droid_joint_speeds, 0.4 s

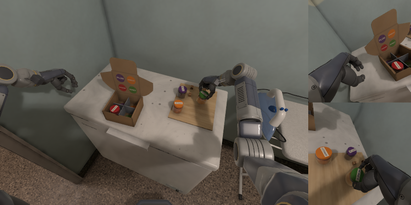R joints 24 50 -17 55 39 -76 -35, 651 -271 101, -4 8 -100, 89 45 0, 28, tips 15 16 124, 15 75 125, 6 44 64, -9 41 57, -21 41 52. L joints 67 64 -61 74 83 -65 -21, 584 375 207, 14 -25 -96, -94 27 -21, 17, tips 15 -31 124, 24 -63 126, 6 -63 125, -10 -40 66, -22 -39 59. Torso joints 652. Base. Head 0 49. Camera 113 0 659, 65 0 -76, 0 -100 0

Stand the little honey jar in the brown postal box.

[-0.15, -0.20, -0.07, 0.74, -0.16, -0.34, 0.54, 0.86, 0.000, 0.000, 0.000, 0.000, 0.000, 0.000, 0.000, 0.003, -0.004, -0.001, 0.006, -0.004, 0.000, 0.000, 0.000, 0.00, 0.00, 0.00, 0.00, 0.00, 0.00, 0.00, 0.82, 0.000, 0.000, 0.000, 0.000, 0.000, 0.000, 0.000, 0.000, 0.000, 0.000, 0.000, 0.000, 0.000, 0.000, 0.000, 0.000, 0.000, 0.000, 0.000, 0.00, 0.00]
